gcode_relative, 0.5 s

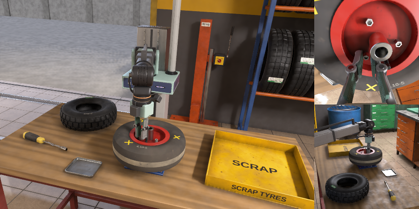R 849 211 126, 0 0 -100, 39 92 0, 14. Base. Camera 1614 426 586, -90 -19 -39, -23 97 5

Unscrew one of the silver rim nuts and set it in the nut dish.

G91 G1 X1.5 Y-2.1 Z8.4 A-0.1 B-0.1 C-31.1 S14.2
